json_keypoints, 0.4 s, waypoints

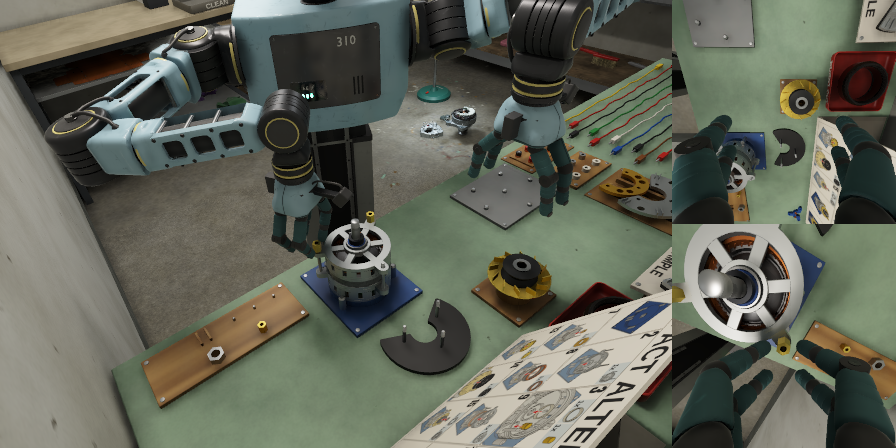R 374 -81 122, 0 0 -100, 83 -55 0, 26, tips 18 -21 131, 19 21 131, -19 20 131, -19 -20 131. L 423 240 220, 0 0 -100, 87 49 0, 108, tips 19 62 132, 19 -62 131, -19 -62 131, -19 63 131. Base. Camera 917 -51 611, -76 3 -65, 11 99 -9
{"right": {"points": [374.8, -81.3, 241.7, 355.5, -68.4, 121.8, 393.4, -93.6, 121.6], "thumb": [18.0, -21.1, 131.3], "index": [18.6, 20.6, 130.7], "middle": [-18.6, 20.1, 130.8], "ring": [-18.6, -20.5, 131.1]}, "left": {"points": [423.0, 239.9, 340.0, 478.8, 271.7, 220.0, 366.8, 209.1, 220.0], "thumb": [18.8, 62.0, 131.5], "index": [18.6, -62.5, 131.4], "middle": [-18.6, -62.3, 131.1], "ring": [-18.6, 62.5, 131.1]}, "base": [0.0, 0.0, 0.000]}

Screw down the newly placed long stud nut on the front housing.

{"right": {"points": [395.2, -81.4, 241.8, 380.8, -90.2, 121.9, 408.3, -73.4, 121.7], "thumb": [18.6, -14.9, 130.3], "index": [18.6, 14.1, 129.2], "middle": [-18.6, 13.6, 129.3], "ring": [-18.6, -13.0, 129.6]}, "left": {"points": [423.0, 240.3, 339.9, 479.1, 272.1, 219.9, 366.6, 209.2, 219.9], "thumb": [18.8, 62.3, 131.4], "index": [18.6, -62.9, 131.2], "middle": [-18.6, -62.8, 131.8], "ring": [-18.6, 62.9, 131.5]}, "base": [0.0, -0.1, 0.000]}
